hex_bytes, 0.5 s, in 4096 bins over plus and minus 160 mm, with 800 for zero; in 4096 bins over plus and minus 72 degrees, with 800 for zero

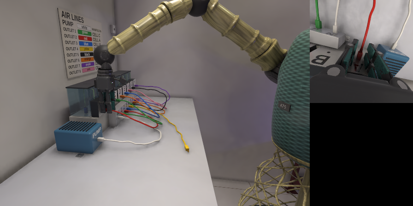R -212 252 752, 0 100 0, -16 0 -99, 28. Base. Camera 379, 0 29 96, 100 -1 0

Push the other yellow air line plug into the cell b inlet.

B6B82C5E57FE7FC79EBFD800800800
